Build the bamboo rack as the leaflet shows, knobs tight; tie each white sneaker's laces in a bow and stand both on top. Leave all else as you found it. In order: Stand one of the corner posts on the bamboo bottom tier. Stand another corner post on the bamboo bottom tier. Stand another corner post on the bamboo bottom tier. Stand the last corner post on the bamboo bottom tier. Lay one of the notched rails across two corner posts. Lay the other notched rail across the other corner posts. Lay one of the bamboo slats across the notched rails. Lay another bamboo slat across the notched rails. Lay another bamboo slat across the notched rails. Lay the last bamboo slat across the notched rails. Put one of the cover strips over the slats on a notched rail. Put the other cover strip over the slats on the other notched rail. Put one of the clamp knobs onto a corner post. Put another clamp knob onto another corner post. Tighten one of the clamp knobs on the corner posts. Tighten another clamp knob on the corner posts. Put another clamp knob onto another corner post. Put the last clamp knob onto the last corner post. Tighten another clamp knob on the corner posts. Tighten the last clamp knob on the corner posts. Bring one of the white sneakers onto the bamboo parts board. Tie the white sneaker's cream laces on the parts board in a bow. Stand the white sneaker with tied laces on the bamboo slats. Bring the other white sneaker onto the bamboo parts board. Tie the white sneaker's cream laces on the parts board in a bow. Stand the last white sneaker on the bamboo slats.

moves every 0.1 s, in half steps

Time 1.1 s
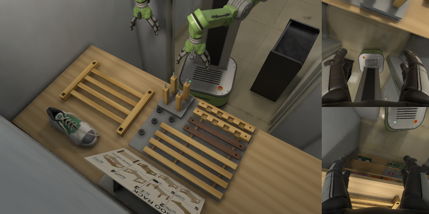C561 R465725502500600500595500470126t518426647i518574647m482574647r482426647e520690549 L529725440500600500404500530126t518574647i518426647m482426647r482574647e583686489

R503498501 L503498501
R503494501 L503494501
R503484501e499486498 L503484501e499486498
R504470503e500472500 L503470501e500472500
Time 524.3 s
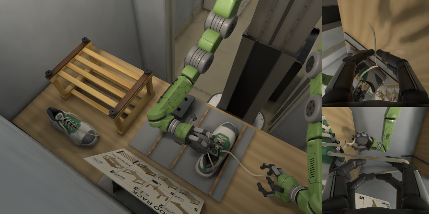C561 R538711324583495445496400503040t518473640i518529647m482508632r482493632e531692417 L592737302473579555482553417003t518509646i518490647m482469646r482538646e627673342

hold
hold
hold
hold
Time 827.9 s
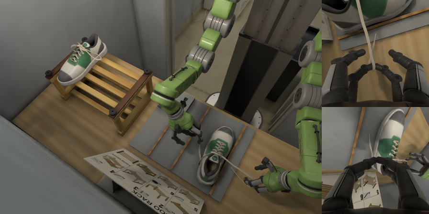C561 R520719336543586472589454496000t518497643i518508644m482531646r482463647e532691415 L581736300465591523575512565053t519538647i518469646m482493644r482504642e626683359

R495512496468462499500 L512510492499492494500
R499512494466462500500 L512510492500492496500
R503512492465464498500 L512508492500494496500
R506514490464466496500 L513508491500494496500
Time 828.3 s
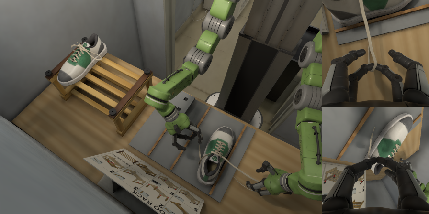C561 R520722334552578465585457531000t518497643i518508644m482531646r482463647e530695417 L583738298467592522572510569053t519538647i518469646m482493644r482504642e626683358

R507514487462468497500 L513510491500494496500
R509516486462468497500 L513510491500494496500
R513514486461468498500 L513508491500496496500
R513516486459472499500 L512506494498496496500
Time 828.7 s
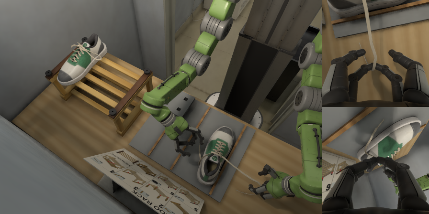C561 R522725330563566459573468560000t518497643i518508644m482531646r482463647e529697417 L586741295469593521569507572053t519538647i518469646m482493644r482504642e626683357

R511516487457474500500 L512508494498496496500
R511514487457476500500 L513508491500494496500
R511514487455478501500 L513506491
R511514486458480501500 L513506491499496498500
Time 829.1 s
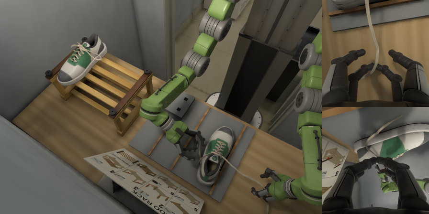C561 R525728327571552453560490579000t518497643i518508644m482531646r482463647e528699417 L588742293471594519567506574053t519538647i518469646m482493644r482504642e627683356

R507510492473488500500 L509504495499496498500
hold
R502498504498500501500
hold
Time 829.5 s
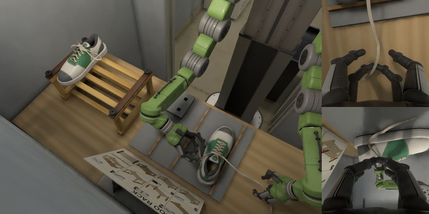C561 R526729325573547451556500583000t518497643i518508644m482531646r482463647e528700417 L590743292471594519565505575053t519538647i518469646m482493644r482504642e627684355

Rt500488503i500506503m500491500r500510500
Rm500491502r500508502
Rm500491502r500510502
Rm500490500r500510501
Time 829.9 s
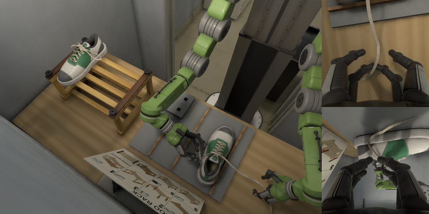C561 R526729325573547451556500583011t518486646i518513646m482524648r482470648e528700417 L589743292471594519566505575053t519538647i518469646m482493644r482504642e627684355

Rm500488498r500512499
Rm500487498r500513498
Rm500489498r500513498
Rr500512498
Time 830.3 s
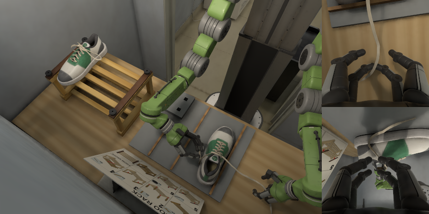C561 R526729325573547451556500583012t518486646i518514646m482510646r482485647e528700417 L589743292471594519566505575053t519538647i518469646m482493644r482504642e627684355

Rr500509498
hold
hold
Rr500502500
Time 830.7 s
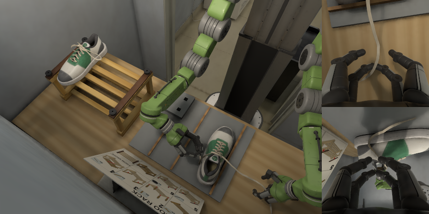C561 R526729325573547451556500583012t518486646i518514646m482507646r482492646e528700417 L589743292471594519566505575053t519538647i518469646m482493644r482504642e627684355

R501500502497500499500e499484498 Le498490496
R509506500493496499500
R519512497488494502500
R525516496485494501500
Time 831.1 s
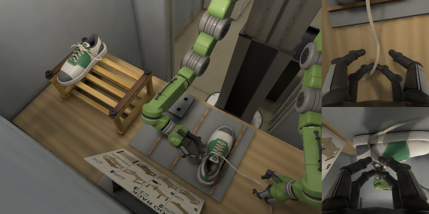C561 R528731325575545450553506585012t518486646i518514647m482507646r482493646e528698417 L589743292471594519566505575053t519538647i518469646m482493644r482504642e627682355

R522514495487496500500
R518510495
R513506495
R513506495
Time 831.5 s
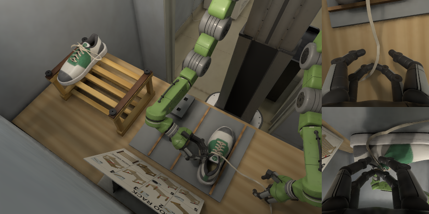C561 R532733323575542450552509585013t518486646i518514647m482507646r482493646e530699417 L589743292471594519566505575053t519538647i518469646m482493644r482504642e627682355

R512504496
R508502498
R503500501
Ri500501500
Ri500502501
Ri500503501
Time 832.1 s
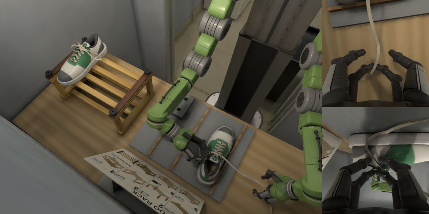C561 R533734322575542450552509585013t518486646i518514646m482507646r482493646e530699417 L589743292471594519566505575053t519538647i518469646m482493644r482504642e627682355

Ri500504502
Lm500498503r500505504
Ri500504502
Ri500504502
Ri500505502
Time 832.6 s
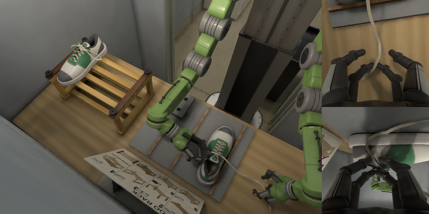C561 R533734322575542449552509585013t518486646i518514647m482507646r482493646e530699417 L589743292471594519566505575053t519538647i518469646m482491647r482509646e627682355

Ri500505501 Lr500501501
hold
hold
Ri500505501
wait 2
Lm500510494r500490494
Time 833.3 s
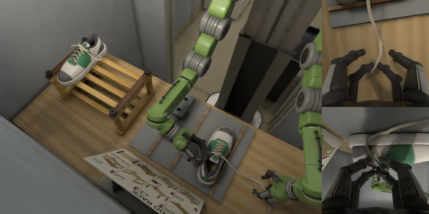C561 R533734322575542449552509585014t518486646i518516646m482507646r482493646e530699417 L589743292471594519566505575053t519538647i518469646m482491647r482509647e627682355

Ri500503502
Ri500502502 Lm500510494r500491494
Ri500501502 Lm500509494r500491494
Ri500500501 Lm500509494
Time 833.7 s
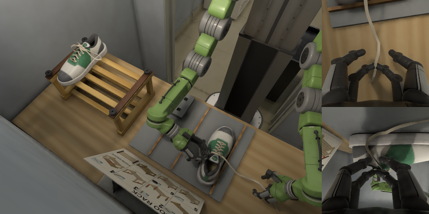C561 R533734323575542450552509585014t518486646i518515647m482507646r482493646e530699417 L589743292471594519566505575053t519538647i518469646m482495643r482505643e627682355

Ri500499501 Lr500490494
Ri500499500 Lm500509495
Ri500499499
Ri500499498
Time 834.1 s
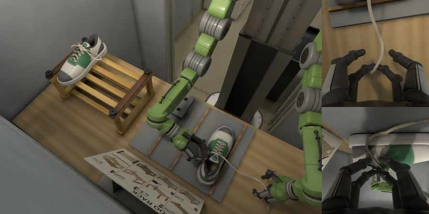C561 R533734323575542450552509585012t518486646i518514647m482507646r482493646e530699417 L589743292471594519566505575053t519538647i518469646m482494643r482505643e627682355

Ri500500498
R500498500498500501500i500501499
Ri500501500
Ri500501501
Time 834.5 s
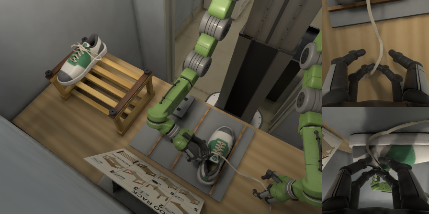C561 R533734322575542449552510585013t518486646i518515646m482507646r482493646e530699417 L590743292471594519565505575053t519538647i518469646m482494643r482505643e627682355

hold
R502498504t500519493i500489496
Ri500484493
R501498502i500484492
Ri500484493
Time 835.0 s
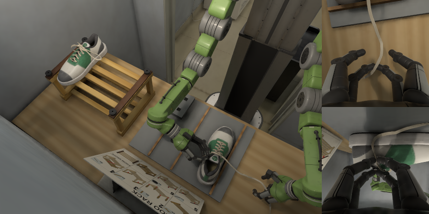C561 R533734322575542449552510585000t518495644i518511644m482507646r482493646e530699417 L590743292471594519566505575053t519538647i518469646m482494643r482505643e627682355

Ri500485493
hold
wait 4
L502498504496514500500
L503496505490528503500
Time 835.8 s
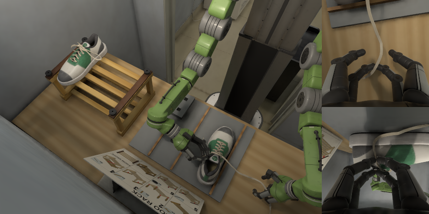C561 R533734322575542449552510585000t518495644i518510644m482507646r482493646e530699417 L590743292472594519568506573053t519538647i518469646m482494643r482505643e627683356

L504496507488534504500
L504496507488532504500
L504496507490532503500
L505496504490530503500
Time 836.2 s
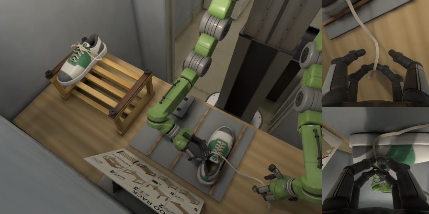C561 R533734322575542449552510585000t518495644i518510644m482507646r482493646e530699417 L590743293473595517583513554053t519538647i518469646m482494643r482505643e627684357

L502496504494520501500
hold
hold
L501498502
Lm500497504r500504504
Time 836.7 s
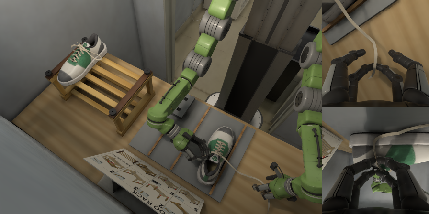C561 R533734322575542449552510585000t518495644i518510644m482507646r482493646e530699417 L591742293475595517588515546053t519538647i518469646m482494643r482505643e627684357

hold
Lm500497503
hold
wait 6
L498496501
